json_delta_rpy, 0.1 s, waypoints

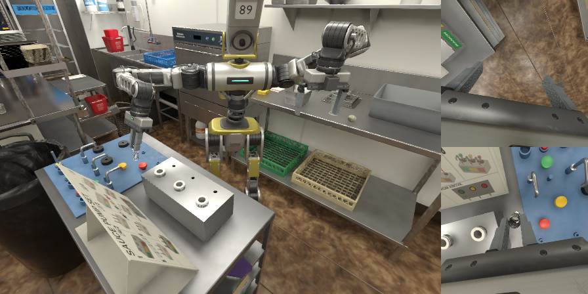R 362 -424 199, 26 -26 -93, -70 -71 0, 21. L 452 199 372, 0 0 -100, 0 100 0, 110. Base. Camera 1055 -130 646, -83 4 -55, 5 100 0

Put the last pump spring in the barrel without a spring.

{"right": {"position": {"x": 47.7, "y": 81.9, "z": 0.6}, "rotation": {"roll": 1.1, "pitch": 1.0, "yaw": -0.4}, "grip": 0.00}, "left": {"position": {"x": 0.2, "y": 0.7, "z": 0.0}}, "base": {"forward": -0.1, "left": 0.0, "turn_left": 0.0}}
